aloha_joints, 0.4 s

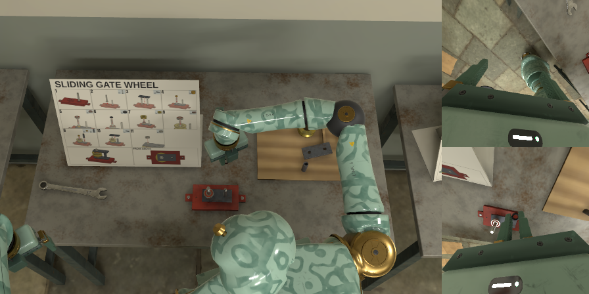R joints 115 19 -106 96 -105 93 -140, 487 -50 962, 0 0 -100, 11 -99 0, 14. L joints 29 139 -22 110 164 -96 40, 319 486 1142, 0 0 -100, 23 -97 0, 110. Torso joints 277. Base. Camera -62 150 2222, 42 -14 -90, -33 -95 0
[0.510, 2.432, -0.382, 1.926, 2.862, -1.668, 0.699, 1.00, 2.001, 0.323, -1.848, 1.668, -1.834, 1.623, -2.445, 0.13, 0.277, 0.000, 0.000, 0.000]

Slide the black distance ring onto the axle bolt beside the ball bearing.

[0.509, 2.432, -0.381, 1.925, 2.863, -1.668, 0.699, 1.00, 1.969, 0.174, -1.789, 1.711, -1.860, 1.624, -2.379, 0.00, 0.277, 0.000, 0.000, 0.000]
